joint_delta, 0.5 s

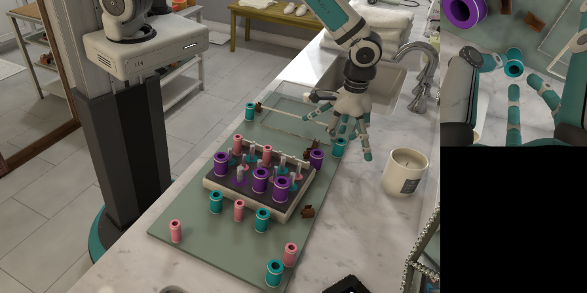R joints -26 54 77 0 50 -54, 636 286 88, 0 0 -100, 16 99 0, 39, tips 0 -27 146, 109 -35 133, 16 22 146, -16 22 147, -113 -37 129. Torso joints 771. Base. Camera 970 -501 672, -57 54 -62, 69 73 0

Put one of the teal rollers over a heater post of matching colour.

R500509496501493494501t500499500i504499496m500500500r500500500l500500500
